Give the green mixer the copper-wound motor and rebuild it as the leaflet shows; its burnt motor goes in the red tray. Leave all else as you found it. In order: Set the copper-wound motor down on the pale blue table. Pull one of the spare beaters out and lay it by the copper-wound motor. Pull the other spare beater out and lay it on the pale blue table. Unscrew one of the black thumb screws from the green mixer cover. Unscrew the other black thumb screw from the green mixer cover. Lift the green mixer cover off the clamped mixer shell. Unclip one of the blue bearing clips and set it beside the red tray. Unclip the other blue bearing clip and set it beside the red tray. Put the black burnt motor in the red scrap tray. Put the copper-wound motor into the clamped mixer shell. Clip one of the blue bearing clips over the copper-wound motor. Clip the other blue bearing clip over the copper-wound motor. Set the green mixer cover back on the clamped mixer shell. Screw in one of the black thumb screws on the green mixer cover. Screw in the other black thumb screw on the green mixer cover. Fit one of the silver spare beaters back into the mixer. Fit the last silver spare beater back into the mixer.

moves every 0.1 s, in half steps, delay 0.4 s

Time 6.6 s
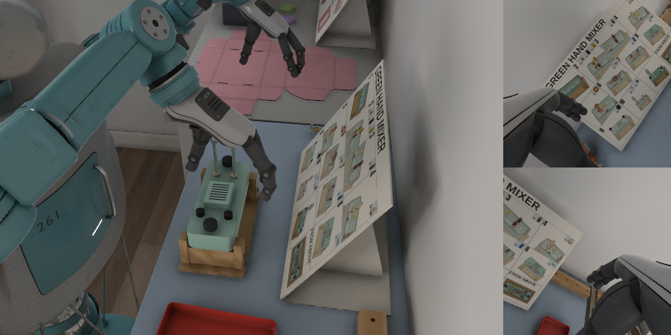C541 R491618381500600500591500458096t515488623i521606624m504606625e437580326 L508633485500600500409500542096t515512623i521394624m504394625e450633536

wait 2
L500502500500502500500
L503502499499504502500
L505504498499506502500
L506504496499508502500e510506496
L509506495498512504500e516510493
L511506494498514504500e518508492
L512508492498516504500e516506493
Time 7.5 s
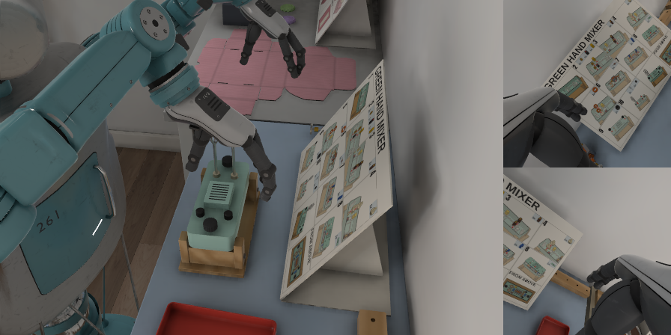C541 R491618381500600500591500458096t515488623i521606624m504606625e437580326 L508634485499600500410500543096t515512623i521394624m504394625e450633536

L512510492498518504500e516506493
L515510491498520504500e518506492
L517510490498522504500e521506491
L520510489498526504500e523502490
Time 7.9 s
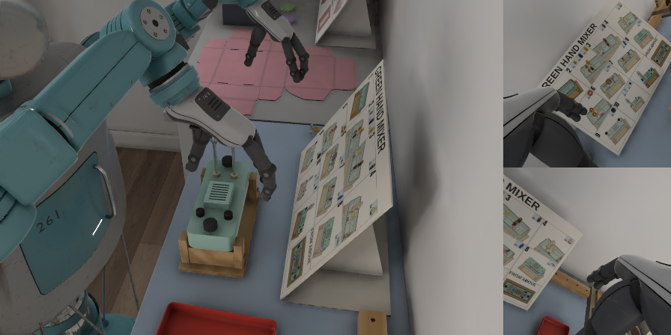C541 R491618381500600500591500458096t515488623i521606624m504606625e437580326 L510635484497600499414498551096t515512623i521394624m504394625e453635535

L520512487499528502500e527504487
L523512486497528501500e527504487
L523510486497528501500e527500487
L523510486498530499500e527498487
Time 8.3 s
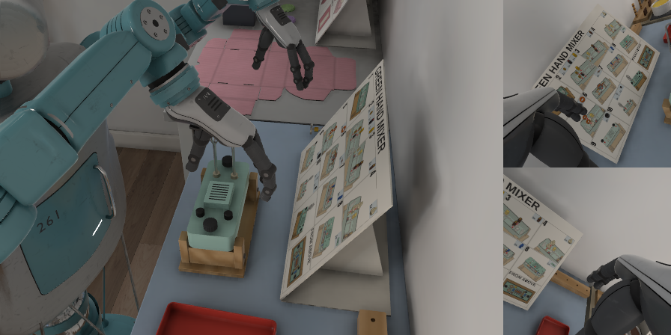C541 R491618381500600500591500458096t515488623i521606624m504606625e437580326 L513637482494600499423496564096t515512623i521394624m504394625e457636533

L525510486499532497500e528496485
L526510489501532498500e528494485
L528508490501530498500e527488487
L527508492499530497500e527488487
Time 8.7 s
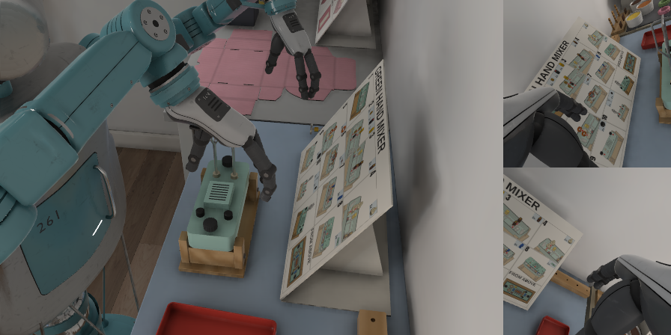C541 R491618381500600500591500458096t515488623i521606624m504606625e437580326 L518639479492600499439496579096t515512623i521394624m504394625e463636530

L528506494500530496500e525490486
L529506497500528494500
L528504500499526493500e519482490
L528504505499524493500e516480492
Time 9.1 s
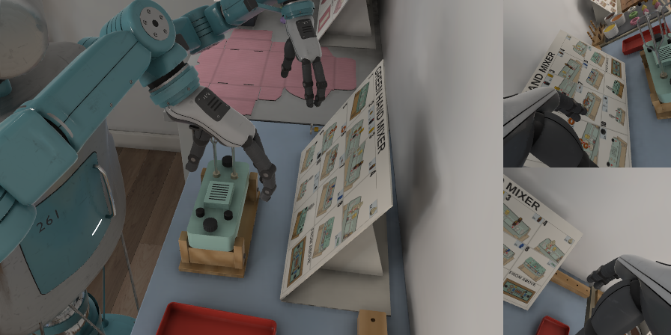C541 R491618381500600500591500458096t515488623i521606624m504606625e437580326 L524641476493600501459497591096t515512623i521394624m504394625e469634527

L529504509499524493500e516478492
L529504514499522491500e513474494
L527504518499520491500e510476496
L526502521502518490500e508476497
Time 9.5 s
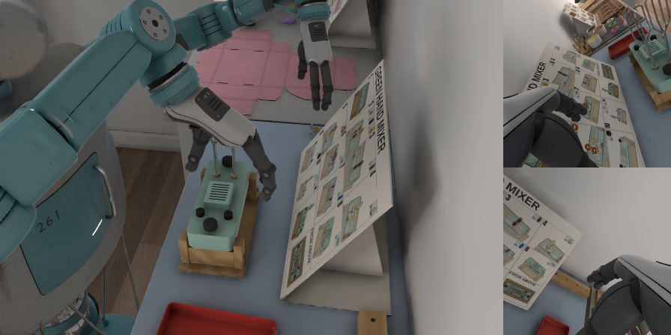C541 R491618381500600500591500458096t515488623i521606624m504606625e437580326 L530643476498600501478498598096t515512623i521394624m504394625e473631525

L524500525500516489500e505478498
L523500529500514489500e503482499
L520502530499512491500e499478502
L520502532499510491500e499482502
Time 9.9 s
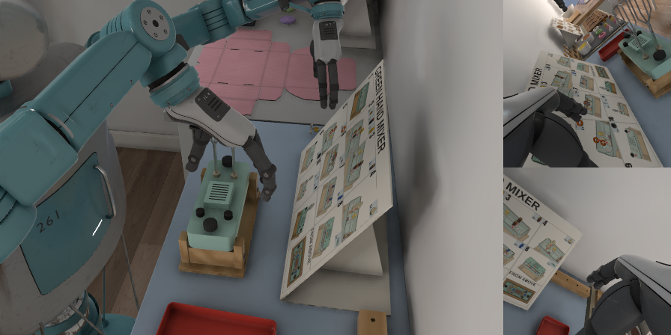C541 R491618381500600500591500458096t515488623i521606624m504606625e437580326 L536643479504600500495500600096t515512623i521394624m504394625e476626523

L519500534500510489500e499484502
L516500535500508489500e497486503
L514500534499506491500e497486503
L512502533499506491500e497490503
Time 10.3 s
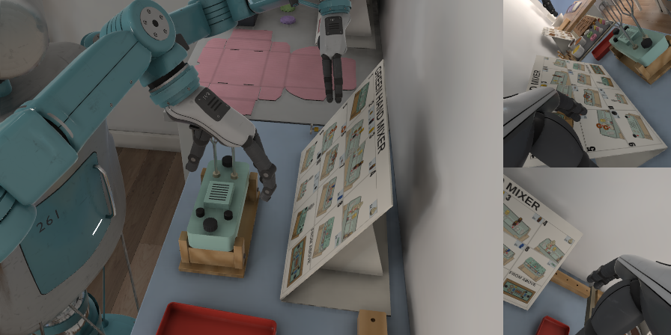C541 R491618381500600500591500458096t515488623i521606624m504606625e437580326 L541643485511599499505500600096t515512623i521394624m504394625e477622523

L511500532499506491500e496490505
L510500530499504491500e494492504
L508500529499502491500e494494504
L505502526500502494500e496496505
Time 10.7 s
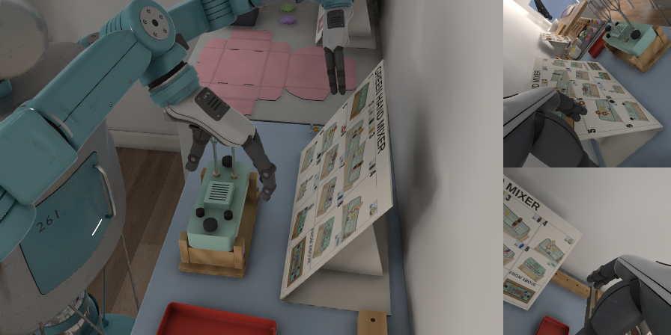C541 R491618382500600500591500458096t515488623i521606624m504606625e437579326 L545643492518598498510500599096t515512623i521394624m504394625e477618523

L504502521500502496500e497496503
L504500517500502496500e499496502
L504500512e499498502
L503500510501500498500e499498502
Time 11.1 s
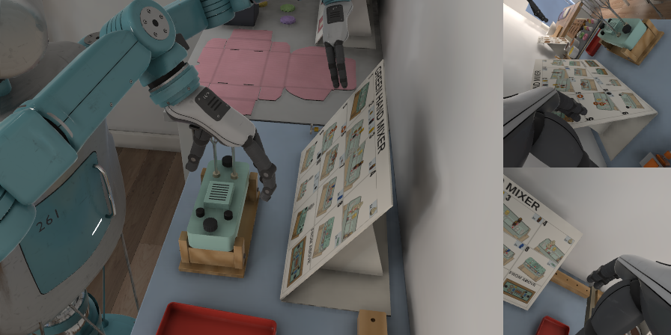C541 R491618381500600500591500458096t515488623i521606624m504606625e437579326 L547643499524597496513500599096t515512623i521394624m504394625e476617524

L502500505501500498500e497500501
Le497500501
hold
hold
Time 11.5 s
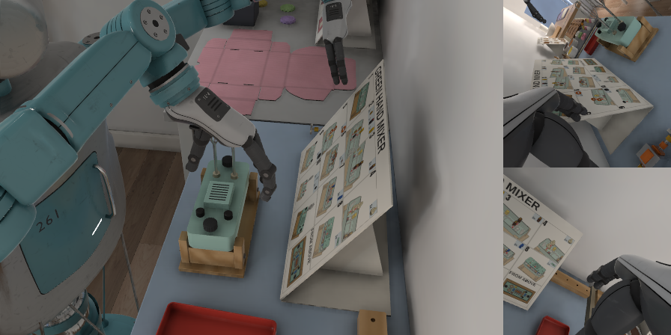C541 R491618381500600500591500458096t515488623i521606624m504606625e437579326 L548644502527596496515500599096t515512623i521394624m504394625e475616524

hold
L502514501t500497501i500503501m500503500
L503528499t500492501i500508501m500509500
L504540500t500488501i500511501m500512500
L507548499t500488500i500512500m500512500
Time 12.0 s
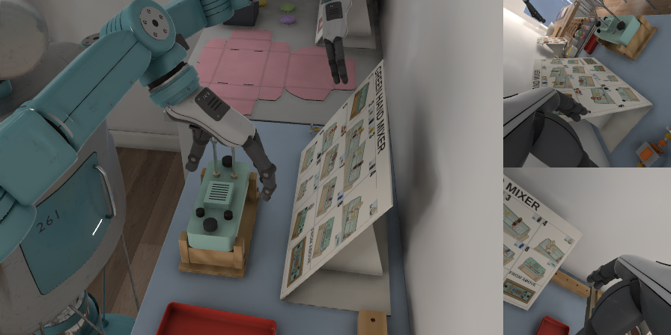C541 R491618381500600500591500458096t515488623i521606624m504606625e437580326 L548644503527596496515500599096t515512623i521394624m504394625e475616524

L507556499t500489500i500511500m500512500
L507562499t500488500i500511500m500512500
L507568499498500499500t500493500i500503500m500502500
L509572499t501474497i500515499m500507499
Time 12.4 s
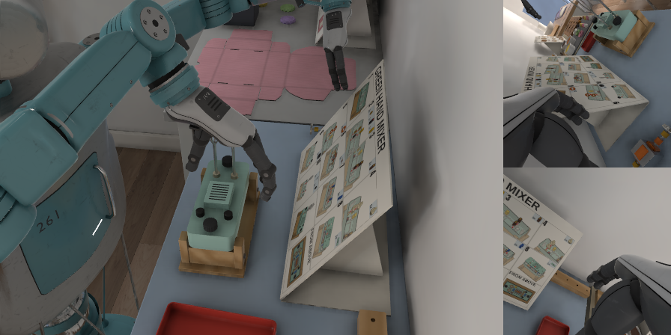C541 R491618381500600500591500458096t515488623i521606624m504606625e437580326 L549650502527596496515500599082t515502625i521405626m504404625e475617525

L509572499t500497500i500504500m500504500
L507566499t501488498i500510499m500508499
L505558498t499509501i500496500m500501501
L503552499
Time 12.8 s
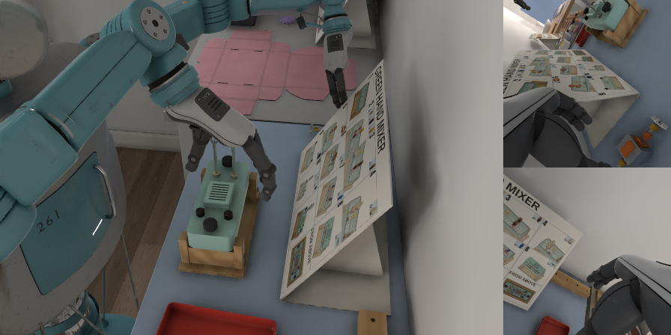C541 R491618381500600500591500458096t515488623i521606624m504606625e437580326 L550664502527596496515500599059t515489624i521416626m504415625e475619525

L501546498i500495500m500498500
L501538498t500503500
L501530498
L498522499
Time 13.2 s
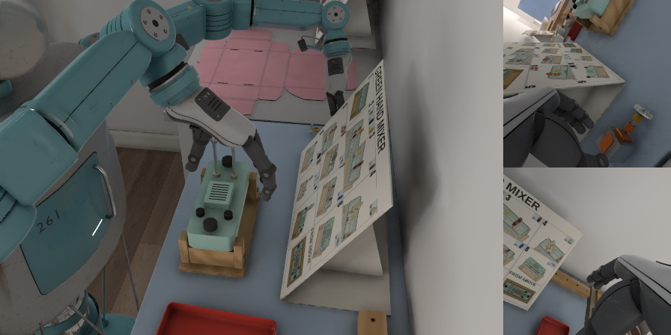C541 R491618381500600500591500458096t515488623i521606624m504606625e437580326 L552677502527596496515500599045t515481624i521423625m504421625e476622524

L500512500
L500504500
hold
hold
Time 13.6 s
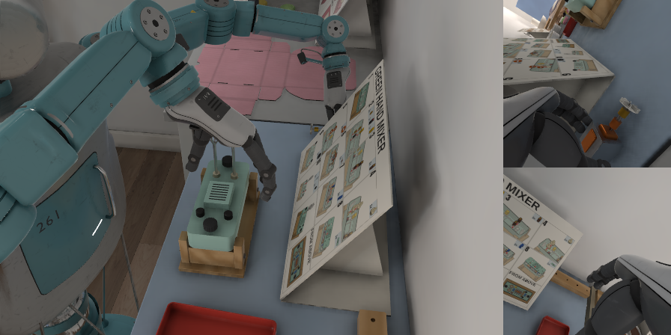C541 R491618381500600500591500458096t515488623i521606624m504606625e437580326 L552685501527596496515500599052t515487624i521420625m504419625e477625523

Lt500497500i500503500m500502500
Lt500495500i500505500m500505500
Lt500495500
Lt500495500i500505500m500504500
Lt500496500i500505500m500504500
Lt500496500i500504500m500504500
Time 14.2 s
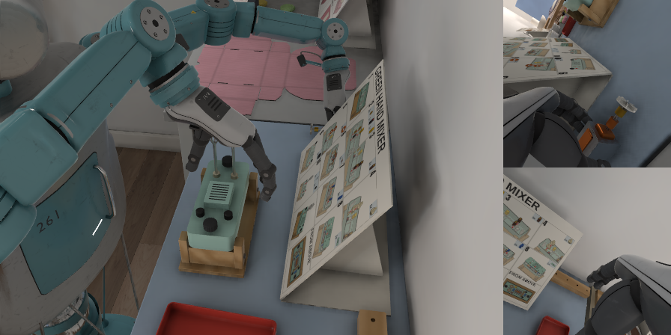C541 R491618381500600500591500458096t515488623i521606624m504606625e437580326 L552686501527596496515500599051t515486624i521420625m504420625e477625523

Lt500496500i500504500m500504500
Lt500496500i500504500m500504500
Lt500500499i500499500m500504500
Lt500494499i500503500m500501500
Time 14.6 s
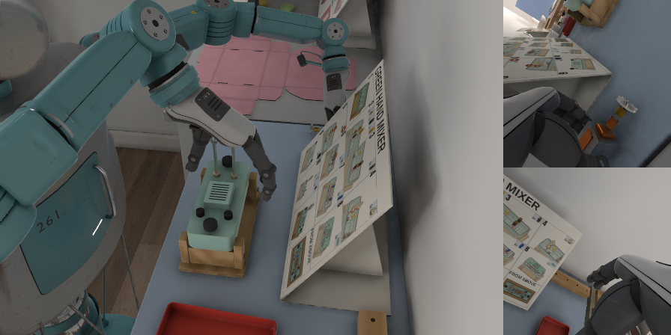C541 R491618381500600500591500458096t515488623i521606624m504606625e437580326 L552686501527596496515500599039t515480625i521427625m504426625e477625523

Lt501481495i500511497m500504498
Lt503470491i499518495m500508497
Lt503468489i499520494m500510497
Li499521494m500511497
hold
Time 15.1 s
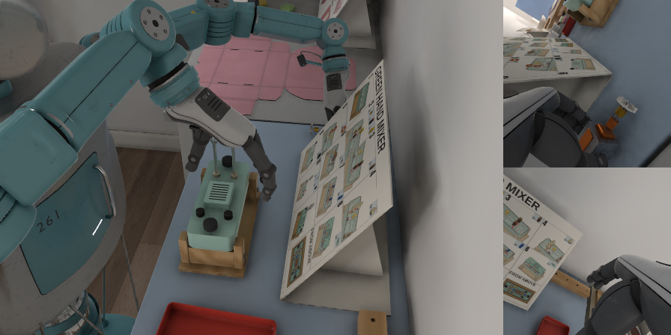C541 R491618381500600500591500458096t515488623i521606624m504606625e437580326 L552686501527596496515500599033t515477624i521430625m504429625e477625523

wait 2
L498474499
L492450499500498500500
L466444499500492500500
L434452497500484500500
L411470490500468500500e386478564
L399486477500456500500e372482556
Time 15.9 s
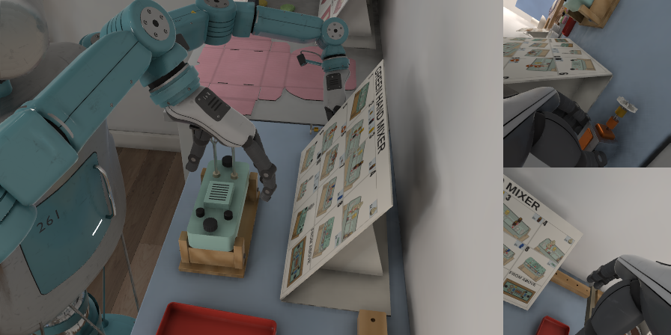C541 R491618381500600500591500458096t515488623i521606624m504606625e437580326 L552685501527596496515500599030t515475624i521431625m504430625e477624523

L403496463499448502500e373486541
L411496458498446499500e395478524
L429498463497456501500
L449498471497468501500
